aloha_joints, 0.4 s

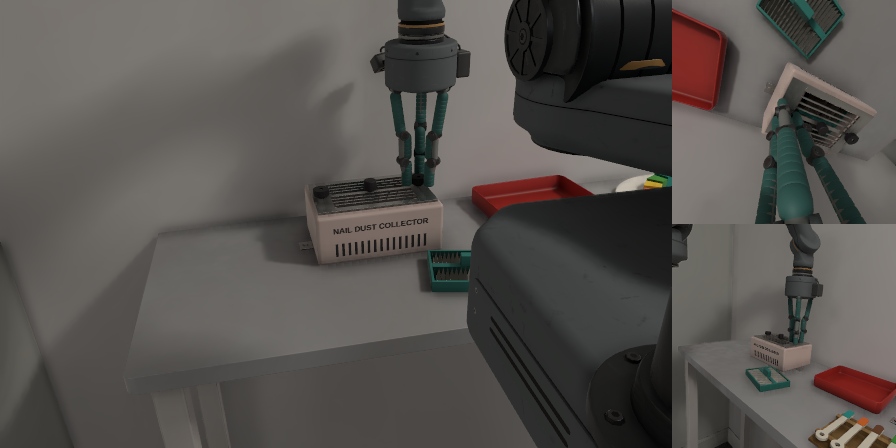R joints -30 28 41 99 -12 47 100, 590 93 100, 0 0 -100, -94 35 0, 23. Torso joints 779. Camera -187 321 417, 89 -11 -44, -15 -99 -5
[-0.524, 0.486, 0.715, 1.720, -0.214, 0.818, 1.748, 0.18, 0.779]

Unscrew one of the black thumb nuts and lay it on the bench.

[-0.398, 0.313, 0.693, 1.762, -0.211, 0.794, 0.904, 0.15, 0.779]
